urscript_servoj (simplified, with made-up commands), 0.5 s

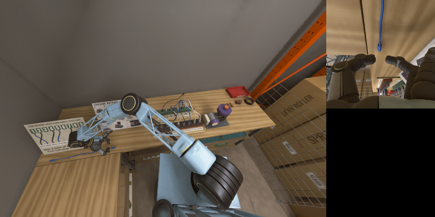R joints -46 84 59 75 106 -84 -80, 291 683 64, 16 -33 -93, 96 27 7, 24, tips 0 -25 158, 30 123 158, 0 22 160, -30 125 157. Torso joints 655. Base. Head 3 53. Camera 14 208 998, 60 3 -80, 5 -100 0
servoj([-0.7987, 1.4589, 1.0233, 1.3059, 1.8425, -1.4583, -1.3980])
rq_move(215)
set_thumb([0.000, -0.025, 0.158])
set_index([0.030, 0.123, 0.158])
set_middle([0.000, 0.022, 0.160])
set_ring([-0.030, 0.125, 0.157])
set_torso([0.655])
set_base([0.000, 0.000, 0.0000])
set_head([0.0537, 0.9248])

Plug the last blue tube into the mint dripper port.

servoj([-0.8048, 1.5176, 0.9867, 1.2878, 1.7989, -1.4001, -1.3782])
set_index([0.030, 0.124, 0.157])
set_middle([0.000, 0.023, 0.160])
set_base([0.000, 0.000, 0.0002])
